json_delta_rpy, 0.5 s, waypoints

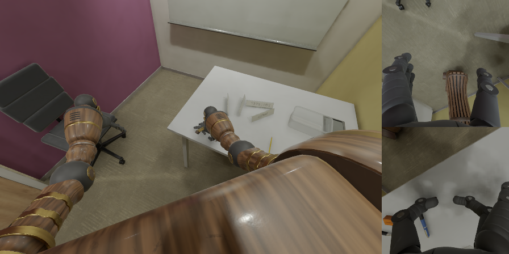R 605 -313 9, 0 0 -100, 94 33 0, 27, tips 0 -23 130, 23 103 129, 0 22 132, -23 103 129. L 699 236 177, 0 0 -100, 0 -100 0, 126, tips 0 76 145, 23 -74 147, 0 -74 147, -23 -74 147. Camera 121 -25 855, 56 -20 -80, -34 -94 0

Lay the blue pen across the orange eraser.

{"right": {"position": {"x": -16.2, "y": -29.9, "z": 53.3}, "rotation": {"roll": 0.0, "pitch": 0.1, "yaw": -0.1}, "grip": 0.23, "thumb": {"thumb_x": 0.0, "thumb_y": -1.9, "thumb_z": -1.1}, "index": {"index_x": 0.0, "index_y": 0.1, "index_z": -0.1}, "middle": {"middle_x": 0.0, "middle_y": 0.9, "middle_z": -1.1}, "ring": {"ring_x": 0.0, "ring_y": 0.1, "ring_z": -0.1}}, "left": {"position": {"x": -0.1, "y": 0.1, "z": 0.1}, "rotation": {"roll": 0.0, "pitch": -0.1, "yaw": 0.0}}}
